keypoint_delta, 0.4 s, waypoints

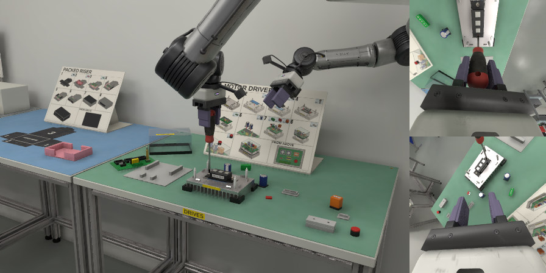R 221 242 1242, -59 69 -41, -36 23 91, 42. L 17 289 1163, 0 100 0, -66 0 -75, 33. Base. Camera 1349, 0 28 96, 100 -1 0

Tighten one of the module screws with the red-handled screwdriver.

R500500500 L502502500496500544505500456 B500500500
